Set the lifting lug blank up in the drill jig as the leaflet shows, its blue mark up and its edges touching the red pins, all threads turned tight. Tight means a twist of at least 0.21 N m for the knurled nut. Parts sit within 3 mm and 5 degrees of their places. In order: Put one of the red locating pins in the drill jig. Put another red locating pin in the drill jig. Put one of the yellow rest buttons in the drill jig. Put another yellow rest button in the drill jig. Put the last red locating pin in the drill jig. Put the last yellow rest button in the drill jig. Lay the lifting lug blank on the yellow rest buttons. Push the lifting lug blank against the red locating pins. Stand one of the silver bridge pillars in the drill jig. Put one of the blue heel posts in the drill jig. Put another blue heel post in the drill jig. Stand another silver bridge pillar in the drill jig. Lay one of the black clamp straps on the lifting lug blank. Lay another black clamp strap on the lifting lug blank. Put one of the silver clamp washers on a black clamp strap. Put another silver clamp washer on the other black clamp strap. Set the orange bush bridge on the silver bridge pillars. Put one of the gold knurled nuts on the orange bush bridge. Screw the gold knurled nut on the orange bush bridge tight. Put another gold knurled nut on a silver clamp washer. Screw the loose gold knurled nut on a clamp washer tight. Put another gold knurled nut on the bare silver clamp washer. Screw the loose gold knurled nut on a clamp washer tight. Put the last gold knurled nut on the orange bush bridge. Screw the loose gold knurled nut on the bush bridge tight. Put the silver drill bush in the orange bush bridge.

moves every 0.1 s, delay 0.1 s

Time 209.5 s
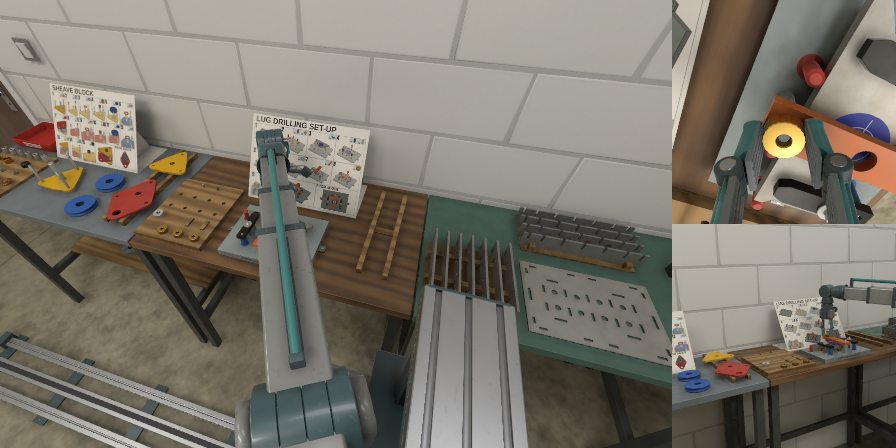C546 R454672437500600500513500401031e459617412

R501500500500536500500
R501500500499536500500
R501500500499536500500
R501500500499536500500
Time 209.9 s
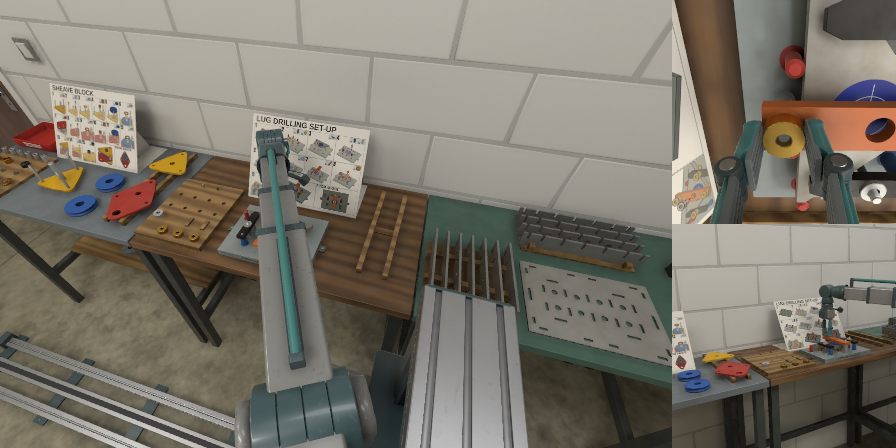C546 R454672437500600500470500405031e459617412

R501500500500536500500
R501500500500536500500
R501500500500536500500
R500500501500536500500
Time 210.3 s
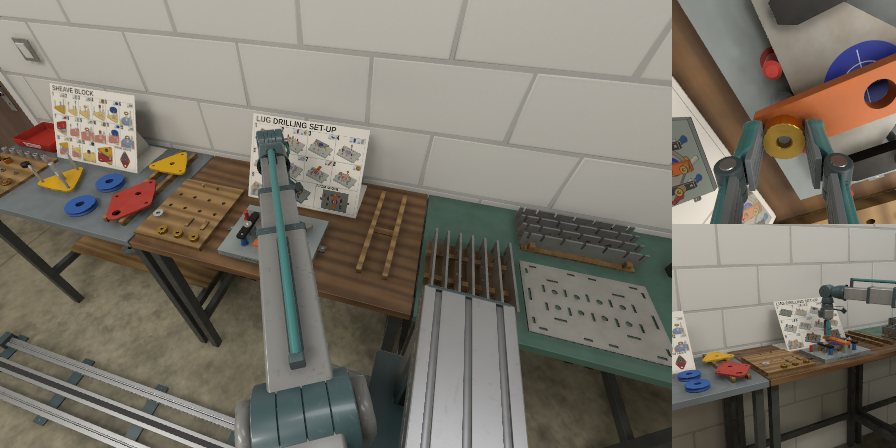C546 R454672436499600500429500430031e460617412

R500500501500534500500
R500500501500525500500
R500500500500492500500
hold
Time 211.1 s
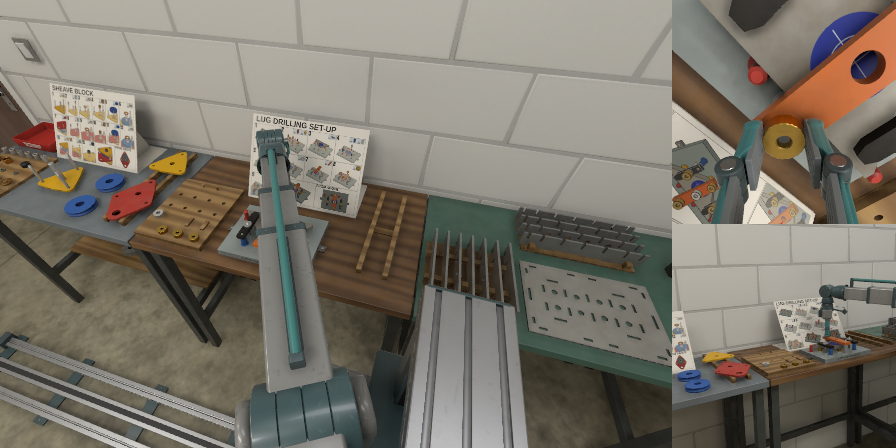C546 R454672437499600500417500444030e460617412

R501500500500521500500
R500500500500521500500
hold
hold
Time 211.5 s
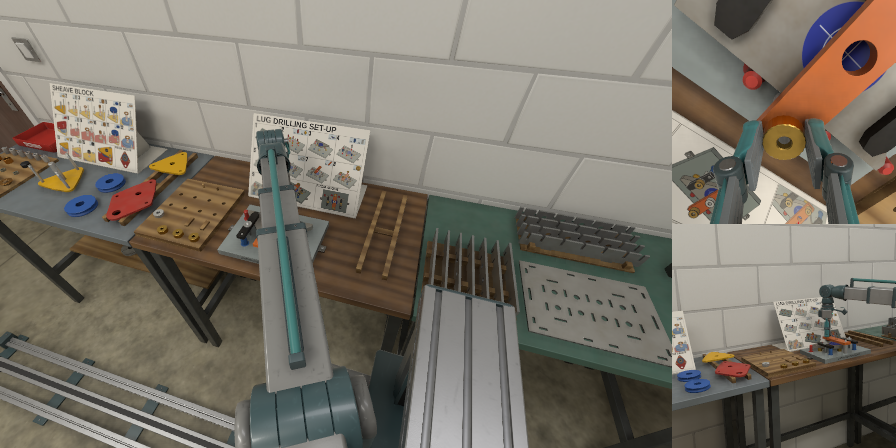C546 R454672436499600500408499460031e460617412

R500500500500502500500
hold
R501500500500501500510
R501500500500501500509
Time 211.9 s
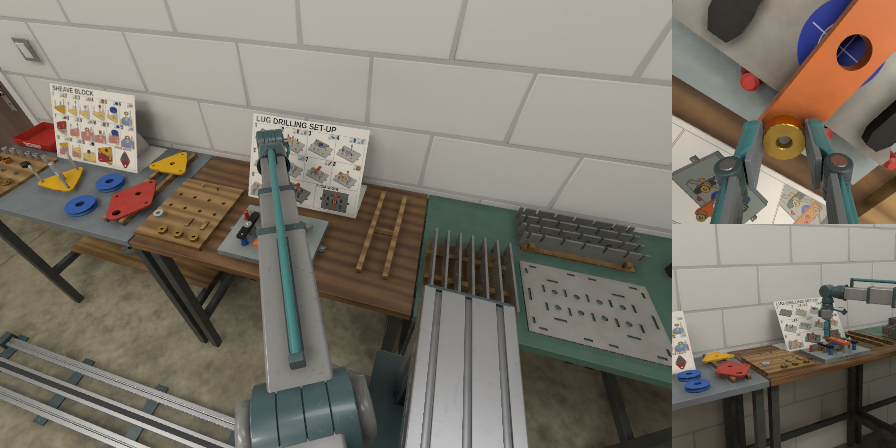C546 R454672436499600500408500462031e460617412

hold
R500500500
R499498500
R498490500
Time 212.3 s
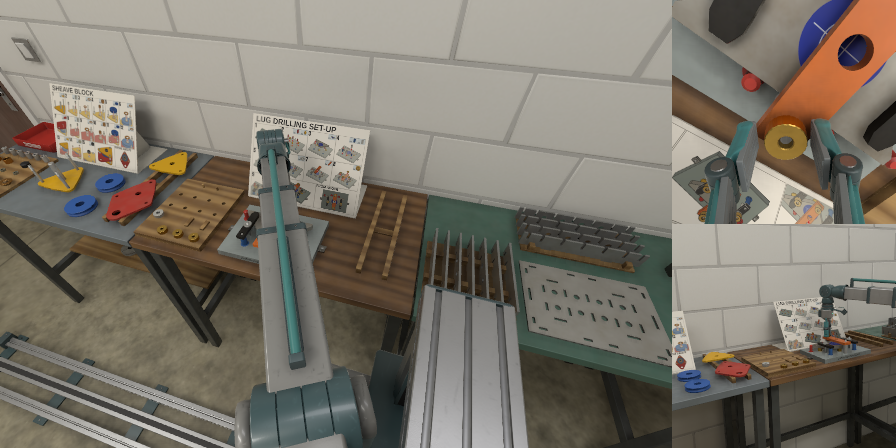C546 R454672436499600500407500462040e460617412

R495482499500499500500
R480478498500496500500
R463481496500493500500
R447490494500490500500
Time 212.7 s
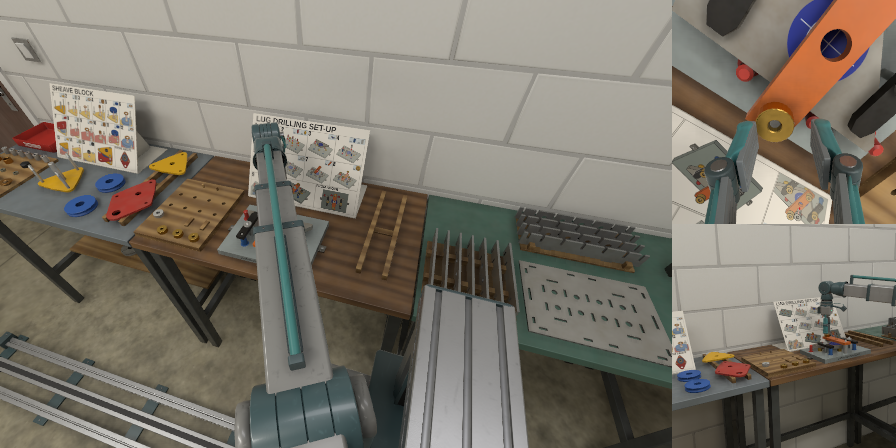C546 R450666436499600500408500460040e458613412

R439499493500488500500
R436505493500487500500
R436509493500486500506
R436511493500485500500
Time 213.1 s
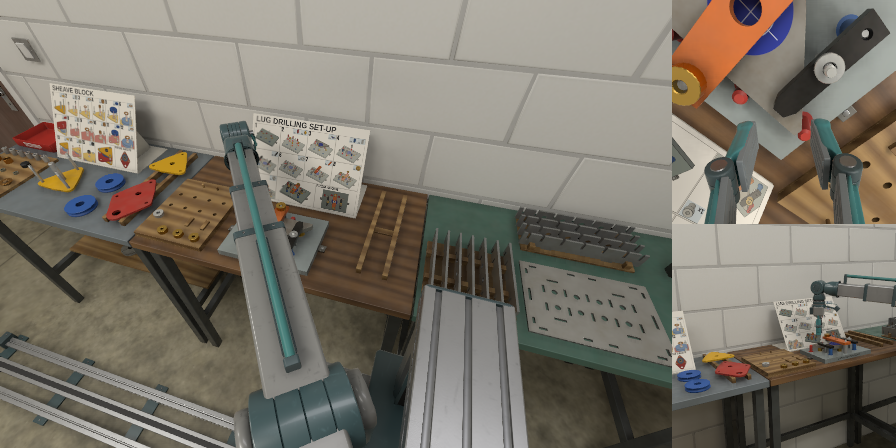C546 R430666434500600500415500447040e441611411

R436511492500484500500
R435511492500484500500
R435511492500484501500
R436511493500484501500
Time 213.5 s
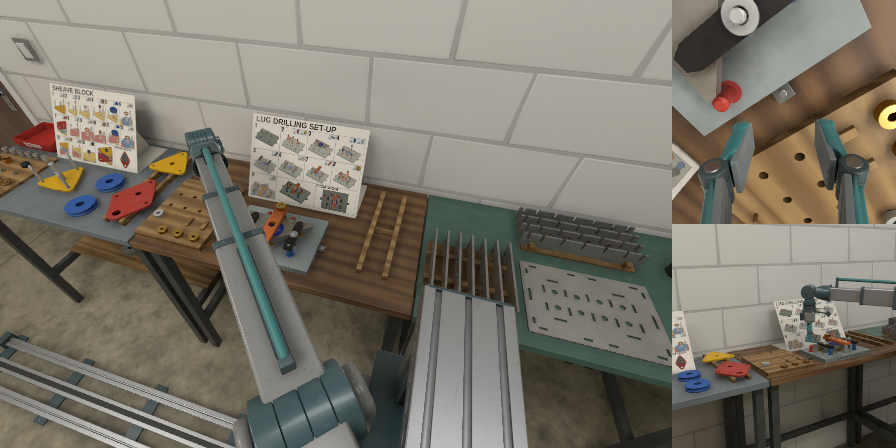C546 R407670431501600500426501432046e421614409

R436511493500484501500
R436511493500484500500
R436511493500485500500
R436510493500486500500
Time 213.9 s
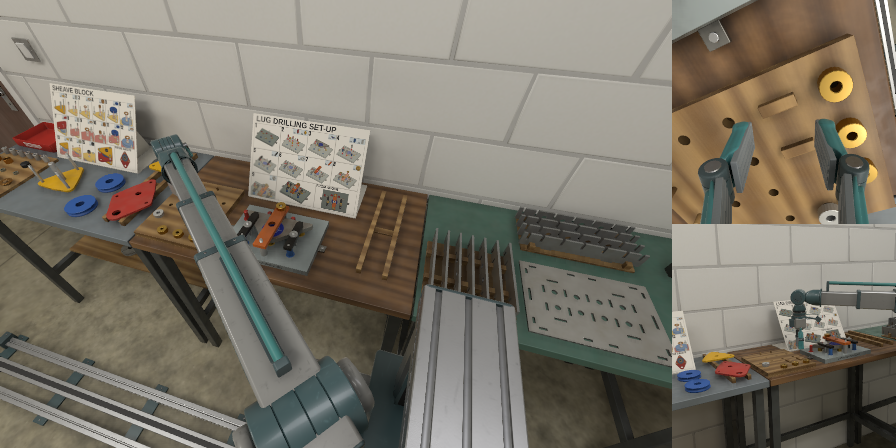C546 R385674429500600500441501419046e401618408

R437511493500487500500
R441512493500488500500
R449514494500491500500
R463515496500493501500
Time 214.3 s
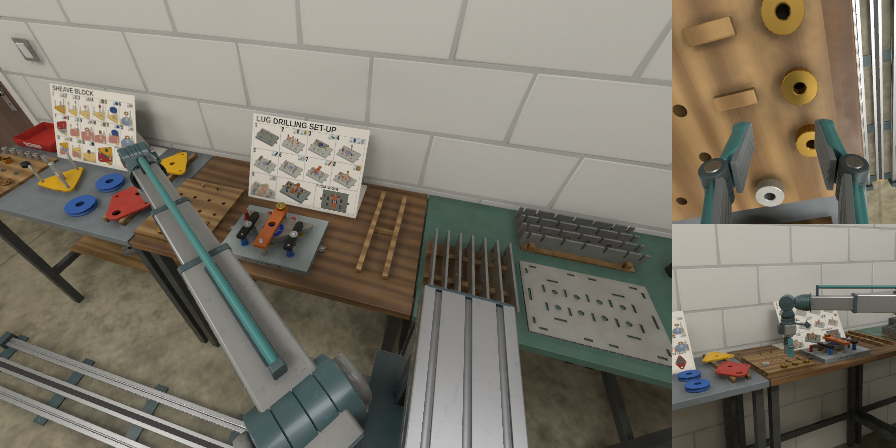C546 R363677427501600501454501411046e381621407

R477514497
R489509499500498501500
hold
R499501500
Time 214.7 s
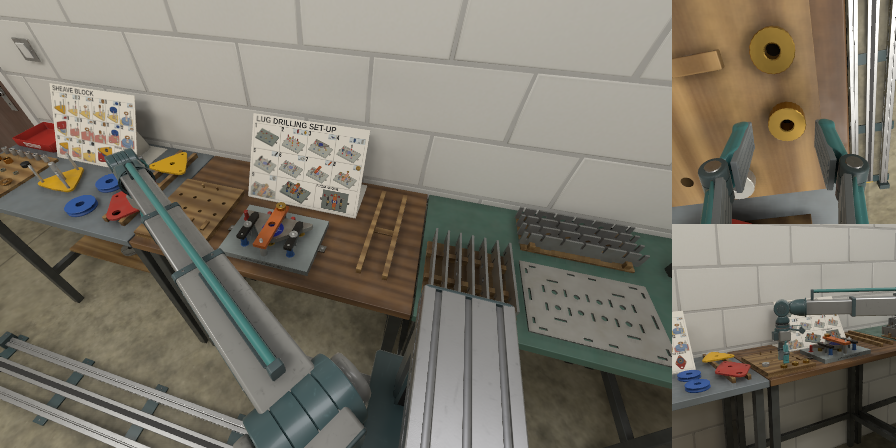C546 R356682426500600501458501409046e372625407

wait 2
R500508499499500500500
R500514498
R499517498
R499513499500499500500
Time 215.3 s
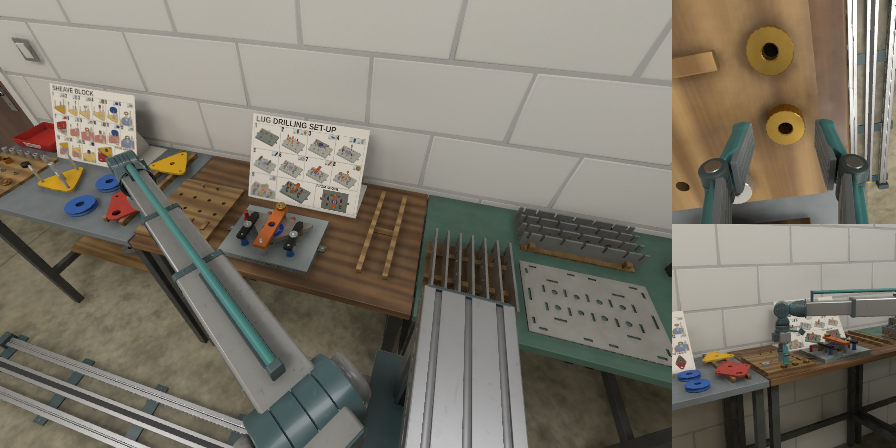C546 R355684426500600500458500409046e372627407

R500507499
hold
R500501500
R500501500500500500475
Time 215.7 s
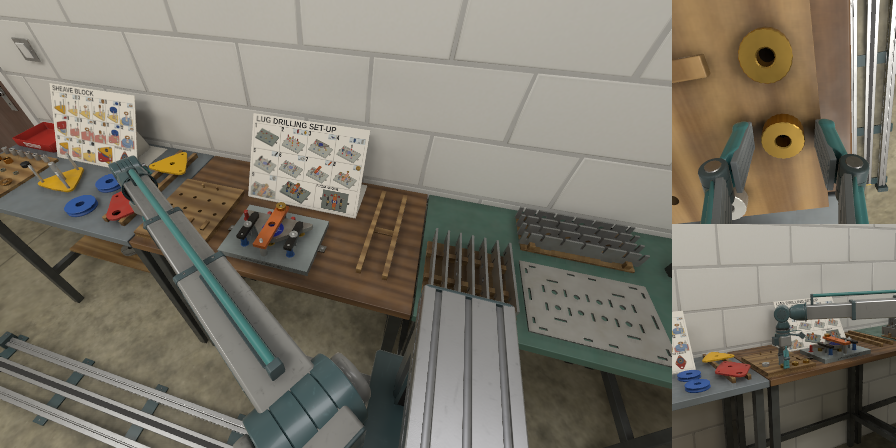C546 R355687425500600500459500409046e372630407

hold
R500500500
hold
hold
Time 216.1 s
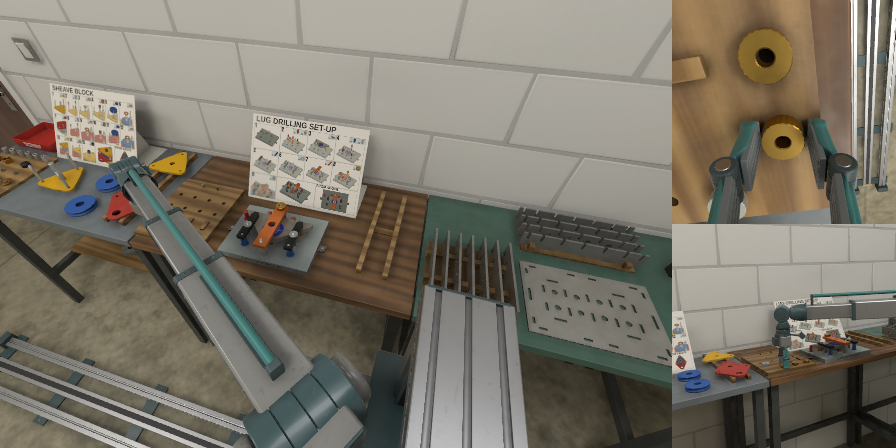C546 R355687425500600500459500409031e372630407

hold
hold
hold
R505491500500499500500
R513482499500497500500
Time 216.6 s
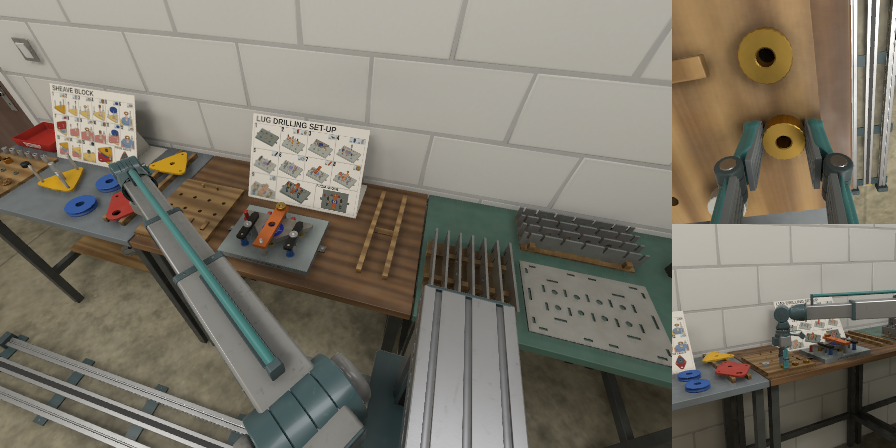C546 R355687425500600500459500409031e372630407

R529475498500494500500
R543474498500491500500
R554477497500488500500
R558479497500485500500
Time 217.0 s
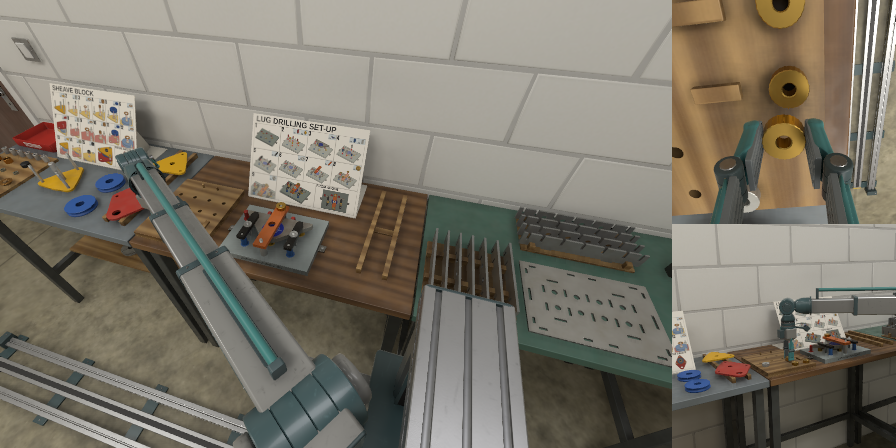C546 R368679425500600500468500405031e384622405

R560480497500484500500
R560481497500483500500
R560481497500483499500
R561481497500483499500
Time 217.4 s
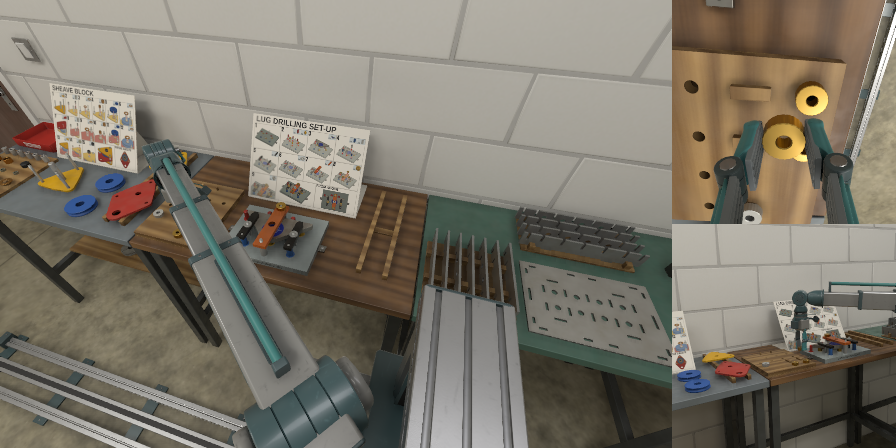C546 R389672423499600500488500401031e403616403

R561482497500483499500
R561483497500483500500
R561486496500484500500
R561491496500485499500
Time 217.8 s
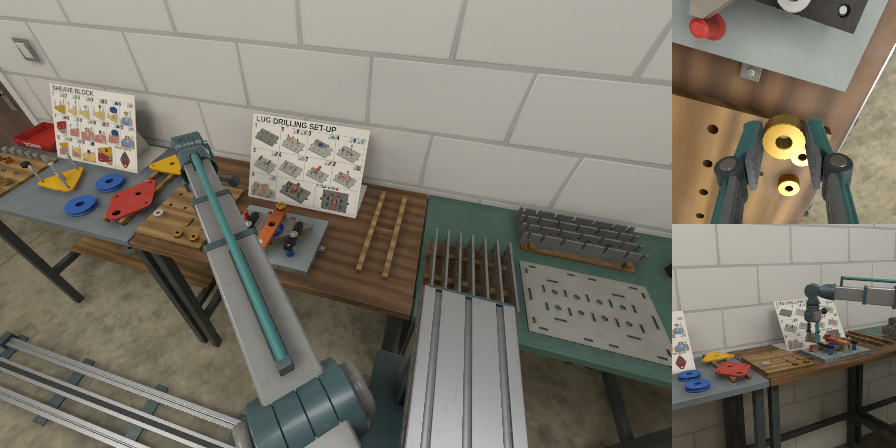C546 R408666422500600500506500400031e417612401

R555500497500488499500
R546508498500490499500
R531515499500493500500
R517516499500495500500
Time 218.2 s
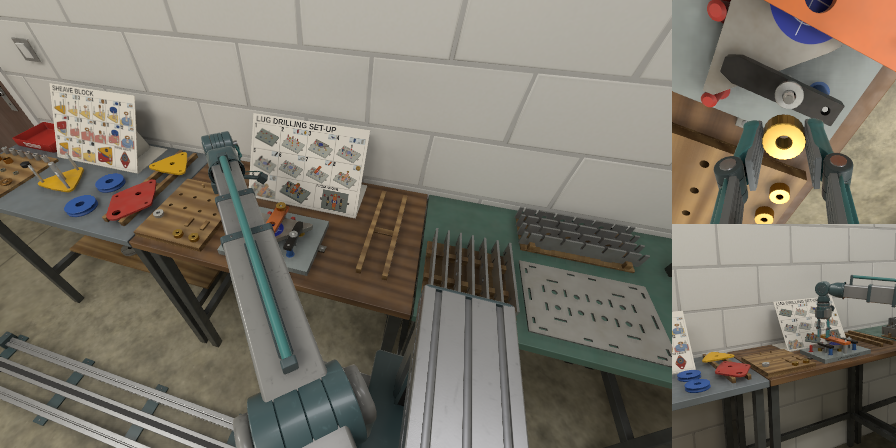C546 R426667421500600500521500402031e434612399

R507512499
hold
R500501500
hold
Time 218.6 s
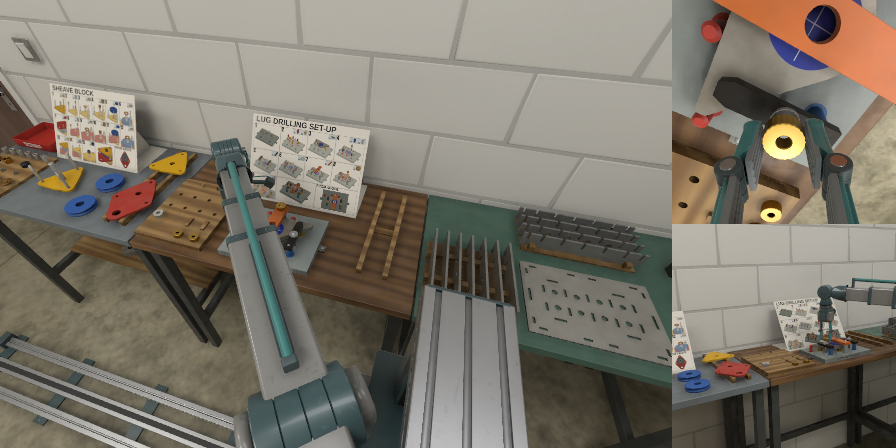C546 R429670421500600500524500403031e438616398

hold
R500500500
R500501500
R499503500
R499505500
R500506500
R500505500
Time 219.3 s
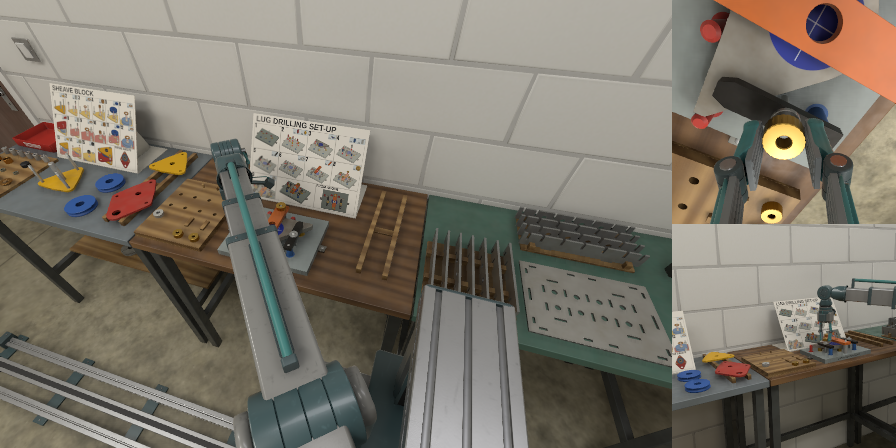C546 R429672421500600500524500403031e438617398

hold
hold
hold
R500500500500522500500
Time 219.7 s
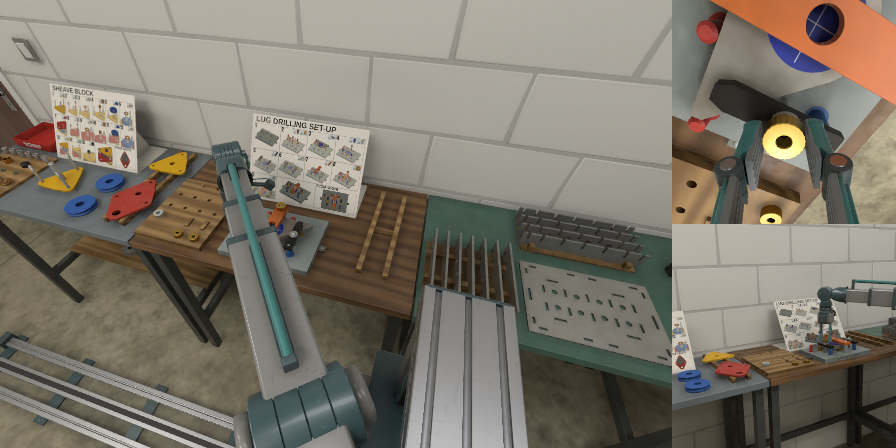C546 R429673421500600500524500403031e438617398

R500501500500545499500
R500501500500562499500
R500501500500567500500
R500501501500568500500
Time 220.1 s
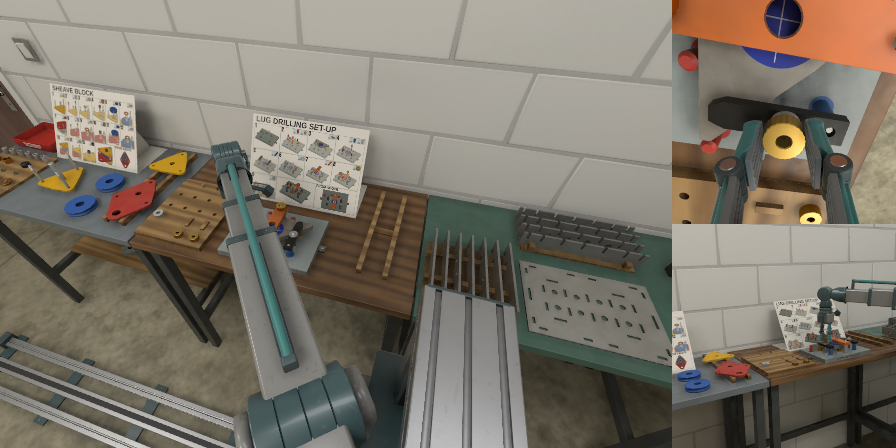C546 R429673421501600500483500402031e438617398

R500501501500564500500
R500501501500545500500
R500500500500524500500
hold
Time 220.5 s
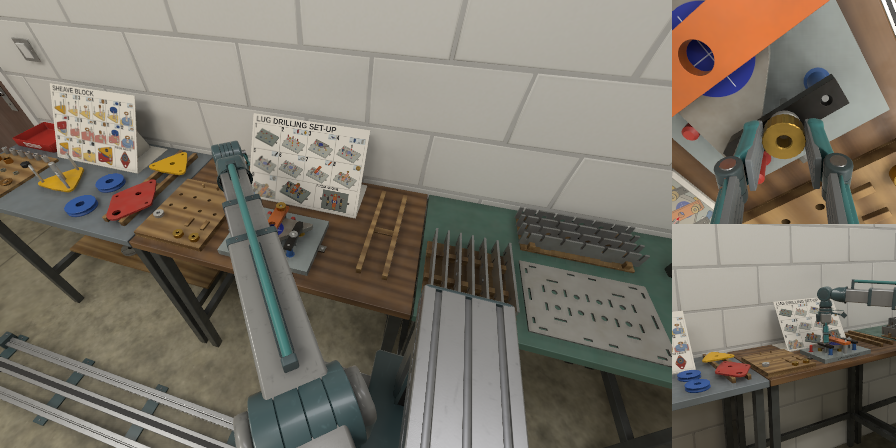C546 R429673421500600499421500439031e438617398

hold
hold
R500501501500477500510
R500501501500453500506
